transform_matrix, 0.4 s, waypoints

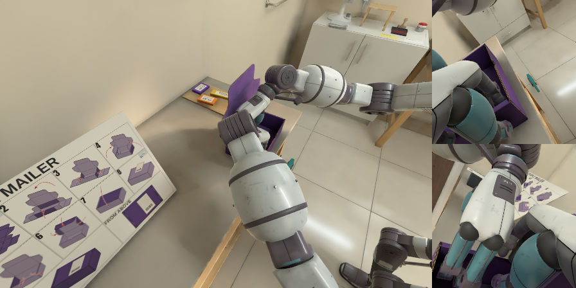R 800 111 884, 10 32 -94, 28 90 33, 31, tips 22 32 153, 30 83 154, 6 84 154. L 727 128 841, 0 -1 -100, -3 100 -1, 5, tips 21 -48 151, 30 -74 154, 6 -73 153. Base. Camera 581 588 1416, 38 -56 -74, -82 -58 2
right matrix: -0.956 0.277 0.096 0.800 0.293 0.901 0.319 0.111 0.002 0.334 -0.943 0.884; gripper: 0.031; thumb: 0.022 0.032 0.153; index: 0.030 0.083 0.154; middle: 0.006 0.084 0.154
left matrix: -0.999 -0.032 0.002 0.727 -0.032 0.999 -0.008 0.128 -0.001 -0.008 -1.000 0.841; gripper: 0.005; thumb: 0.021 -0.048 0.151; index: 0.030 -0.074 0.154; middle: 0.006 -0.073 0.153
base: 0.000 0.000 0.000

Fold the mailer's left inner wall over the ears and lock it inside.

right matrix: -0.956 0.288 0.061 0.800 0.294 0.912 0.287 0.111 0.027 0.292 -0.956 0.860; gripper: 0.032; thumb: 0.021 0.032 0.153; middle: 0.006 0.085 0.158
left matrix: -1.000 -0.030 -0.004 0.728 -0.030 1.000 -0.009 0.128 0.004 -0.008 -1.000 0.837; gripper: 0.004; thumb: 0.021 -0.048 0.150; index: 0.030 -0.075 0.154; middle: 0.006 -0.074 0.153
